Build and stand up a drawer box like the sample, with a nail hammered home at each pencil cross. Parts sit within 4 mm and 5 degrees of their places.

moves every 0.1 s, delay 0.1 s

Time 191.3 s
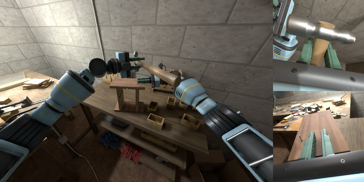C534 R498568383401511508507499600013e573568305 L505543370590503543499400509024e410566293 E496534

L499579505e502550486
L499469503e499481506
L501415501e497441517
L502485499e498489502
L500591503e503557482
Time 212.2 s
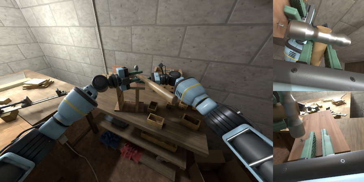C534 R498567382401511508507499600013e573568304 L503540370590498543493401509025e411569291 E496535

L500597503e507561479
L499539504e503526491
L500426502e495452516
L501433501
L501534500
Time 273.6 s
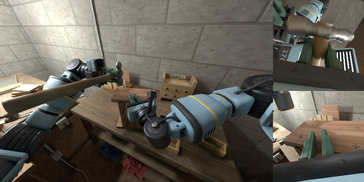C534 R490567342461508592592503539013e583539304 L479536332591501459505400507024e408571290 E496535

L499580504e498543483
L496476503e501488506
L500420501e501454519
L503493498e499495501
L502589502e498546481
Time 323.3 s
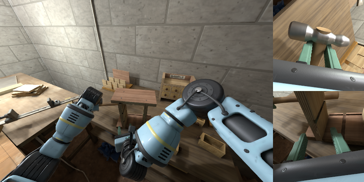C534 R480612331475534591596500527050e546544306 L424614368467583544480448583025e415597278 E496535

L501511498485498490500
L501510497485498489500
L501510497485498489500
L502510498486498490500
L502509498487498491500
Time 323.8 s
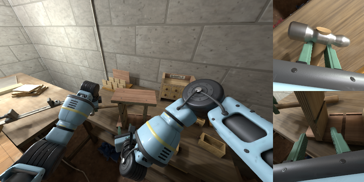C534 R480612331475534591596500527050e547544306 L424620367483597518469478592025e419588285 E496535

L503507497488498492500
L502505498490499494500
L501504499492499496500
L501502499494499497500
L500500499
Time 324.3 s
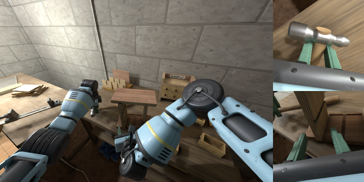C534 R480612331475534591596500527050e546544306 L425624366494600500465498594025e423579290 E496535

hold
L500499500500500500500
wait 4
L500498500
hold
hold
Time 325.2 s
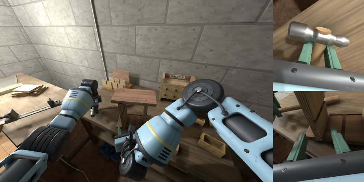C534 R480612331475534591596500527050e547544306 L425624366494600499465499594025e423578291 E496535

hold
L500501499
L500503499
L500504500
L500503500
L500502500
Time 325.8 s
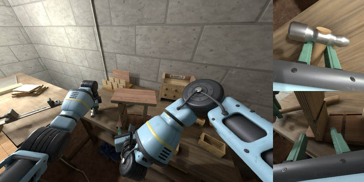C534 R480612331475534591596500527050e547544306 L425626366495600499465499594025e423579290 E496535

L500502500
hold
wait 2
L501499500
L500501500
L500503499
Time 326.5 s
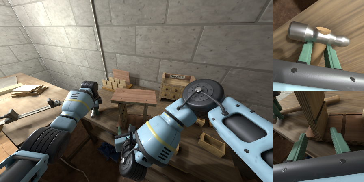C534 R480612331475534591596500527050e547544306 L425627366494600499465499594025e424579290 E496535

L500504499
L500503500
L500503500
L500505500
L500500500
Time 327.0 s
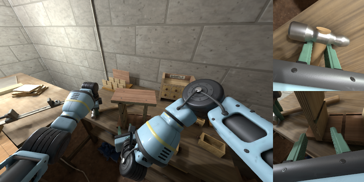C534 R480612331475534591596500527050e546544306 L425628367495600499465499594025e424579291 E496535

hold
hold
hold
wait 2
L500500500500500500519
hold
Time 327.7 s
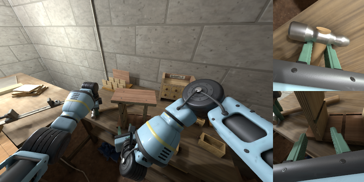C534 R480612331475534591596500527050e546544306 L425628366495600499465499594025e424580290 E496535

hold
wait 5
L499502500
hold
hold
L500493500
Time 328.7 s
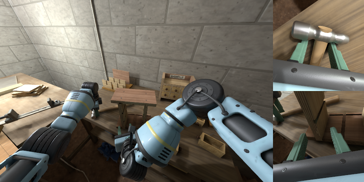C534 R480612331475534591596500527050e546544306 L425628367495600499465499594044e423579290 E496535

L501482500
L501468500
L503461499499499499500
L506465494496497495500
L509472488493494491500
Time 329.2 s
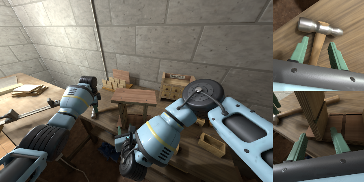C534 R480612331475534591596500527050e546544306 L426614366496600498463500593044e423574292 E496535

L510481486491492490500
L510486487491492490500e488486502
L510490486491492489500e476485500
L509489485490491488500e475485498
L510488484489491487500e480487498
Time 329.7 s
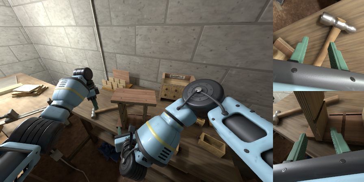C534 R480612331475534591596500527050e546544306 L431605359516597484452522585044e416567293 E496535

L511487483489491487500e481492497
L511487484490491487500e482495496
L511487484490491487500e484499496
L511486485490490487500e484501495
L511487485489490487500e486504494
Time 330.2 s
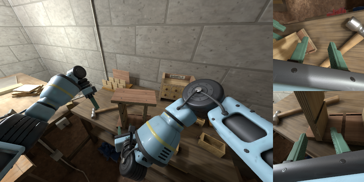C534 R480612331475534591596500527050e546544306 L438598349545585471447551567044e407566290 E496535

L510486487490491487500e487506494
L510487487490491487500e487508493
L508487490490491487500e487506493
L507486494491491487500e488503494
L506488498491491487500e491504495
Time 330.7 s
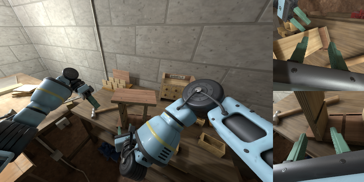C534 R480612331475534591596500527050e546544306 L443591344566567467451572549044e400569287 E496535

L505486501491491487500e493503494
L504486502491490487500e494507495
L504486502491490487500
L503487502492490486500
L503486502492490486500
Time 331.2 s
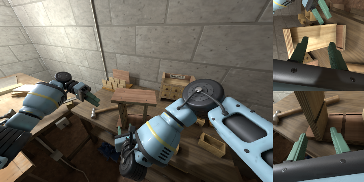C534 R480612331475534591596500527050e547543306 L445583344585544472464589528044e396573284 E496535

L503487502492491487500
L503487503492491487500
L503487503492490487500
L502487503492490487500
L505488502492492488500
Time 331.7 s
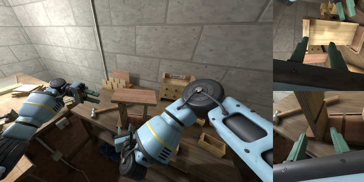C534 R480612331475534591596500527050e547543306 L447576346597518484483598509044e393581278 E496535

L511491501494494490500
L517495500496496494500
L519498499498498497500
L514500499
hold
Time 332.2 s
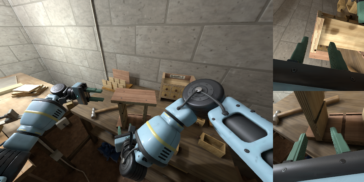C534 R480612331475534591596500527050e546544306 L454573346600504492496600500044e395587276 E496535

L501500500
hold
hold
R498502505 L505499497
R495506513e501509500 L511499493500499500500
R494509519e506516501 L518499492
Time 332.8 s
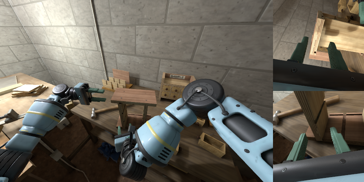C534 R479612332475534591596500527050e547545306 L457573345600505492495600500044e395588275 E496535

R494510523e507515501 L524500493
R495508521 L527501495
R495506516 L524501497
R497504509 L519501499
R499501504 L514500499
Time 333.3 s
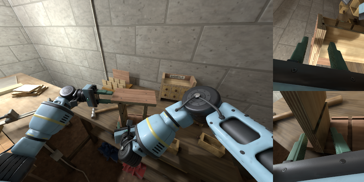C534 R476617343475534591596500527050e548550307 L469573343600505493495600500044e398592275 E496535

L509500499
hold
hold
L500500500500500501460
L500500500500500501460
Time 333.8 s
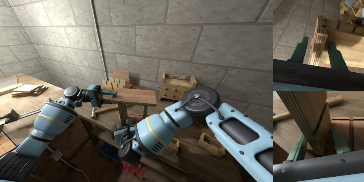C534 R476617343475534591596500527050e548550307 L472573342600505493495600500044e399592275 E496535

L500500500501500500460
hold
hold
hold
L501499500500500501500
L502498500500500502500
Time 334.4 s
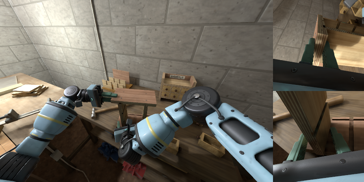C534 R476617343475534591596500527050e548550307 L472573342600505493495600500018e399592275 E496535

L503497500500500503500
L503496500500500503500
L503496500500500503500
L503496500501500503500
L503497500500500503500
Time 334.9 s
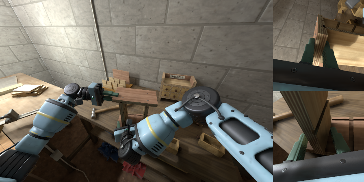C534 R476617343475534591596500527050e548550307 L474572342599510493490599501018e399590276 E496535

L502497500
L501498500
L500499500500500501500
L500499500
hold
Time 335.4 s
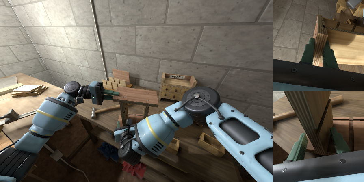C534 R476617343475534591596500527050e548550307 L475571342599512493488599501018e399589277 E496535

R499500500
R497500500500500502500
R495500500500500503500
R494500500501500504500
R494500500501500504500
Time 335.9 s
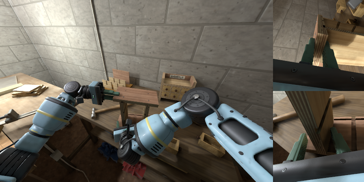C534 R474617343473532591596504527050e548551306 L475571342599512493488599501018e399589277 E496535

R494500500500500504500
R494499501500500504500
R494499500500500503500
R494499500500500503500
R493499500501499504500
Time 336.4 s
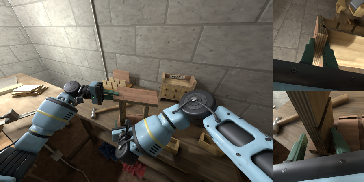C534 R471617343472530591596510526051e547554306 L475571342599513493487599501018e399589277 E496535

R493500501501499504500
R494500501500500503500
R494499500500500503500
R493499500500499504500
R492499500500499504500
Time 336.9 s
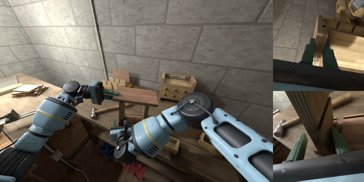C534 R468616344470527591595516526051e546556306 L474571342599513493487599501018e399589277 E496535

R501501500500500500500 L500500500
R503501499
hold
hold
hold
hold
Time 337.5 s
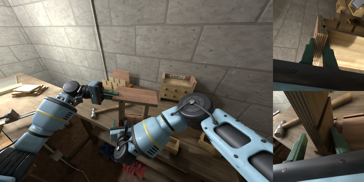C534 R469616344470527592595516526051e546556306 L474571342599513493487599501018e399589277 E496535

R498500500499498501500
R497500500499497501500
R496500500
R496500500500499501500 L501500500
hold
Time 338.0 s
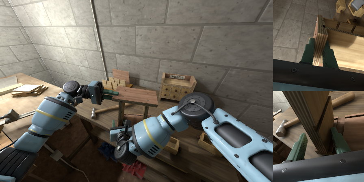C534 R468616344468527591594518528051e546556306 L474571342599513493487599501018e399589277 E496535

hold
R498500500
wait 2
R497500500500499501500
R495500500
R495499500500499502500
R495499500500499502500
hold
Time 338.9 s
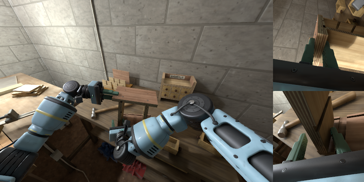C534 R467616344468527591594520527051e546557306 L474570342599513493487599501018e398588277 E496535

R497500500
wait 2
R496500500500499501500
R495500500500499502500
R495499500500499502500
R495499500500498502500
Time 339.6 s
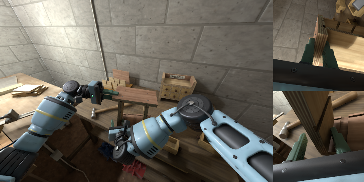C534 R466616344468526591594522527051e546558306 L474570342599513493487599501018e398588277 E496535

hold
R496500500
hold
R497500500500499500500
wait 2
R496500500500498501500
R494499500500498502500
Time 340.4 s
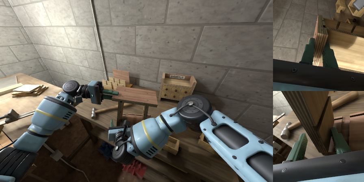C534 R466616344467525591593523527051e546558306 L474570342599513493487599501018e398588277 E496535

R494499500500499502500
R494499500500499502500
hold
hold
hold
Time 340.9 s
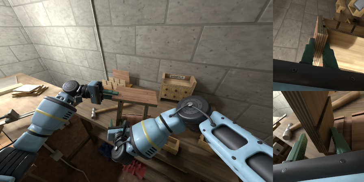C534 R465615344467524591593526527051e545559305 L474570342599513493487599501018e398588277 E496535

R495499500500498501500
R494499500500498502500
R494499500
R494499500500499502500
R494499500
hold
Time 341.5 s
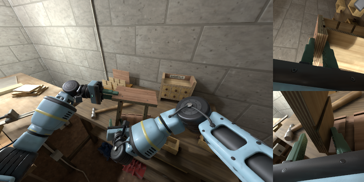C534 R463615344467523591592528527052e545559305 L473570342599513493487599501018e398588277 E496535

hold
hold
L504502500
L506502500
L507502499
L506502499
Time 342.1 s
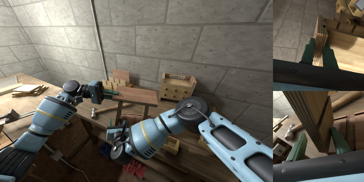C534 R463615344467523591592528527051e545559305 L474570342599513493487599501018e399588277 E496535

L505502499
hold
hold
hold
hold
R496499500501498501500
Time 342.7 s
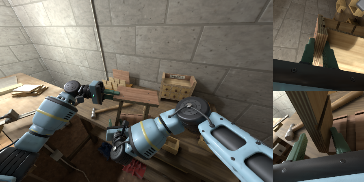C534 R463615344466523591592528527051e544560305 L475570342599513493487599501018e399589277 E496535

R495498501501498502500
R494498501500499502500
R494497501500499502500
hold
R497498501501499501500
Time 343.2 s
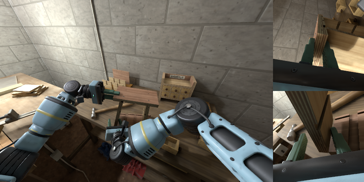C534 R462615344465522591591531527051e544560305 L475570342599513493487599501018e399589277 E496535

hold
hold
R496498500501498501500
R494497500501498502500
R494497501500499502500
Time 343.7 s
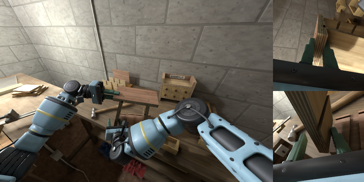C534 R461615344465521591591532528051e544561305 L475570342599513493487599501018e399589277 E496535

R494497501500499502500
hold
hold
hold
R495497501501499502500
R494497501
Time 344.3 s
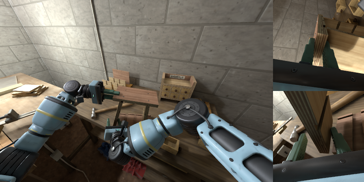C534 R460614344465521591590534527051e543561305 L475570342599514493487599501018e399588277 E496535

R493497500501498502500
R493497500501498503500
R495497501
hold
hold
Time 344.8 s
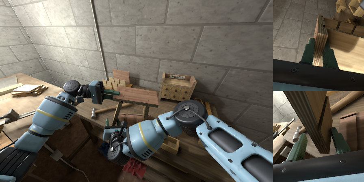C534 R459614344464519591588538527051e543562304 L475570342599514493487599501018e399588277 E496535

hold
R495497500501499501500
R494497500501499502500e497496500
R494497500501498502500
R494496501501498502500
hold
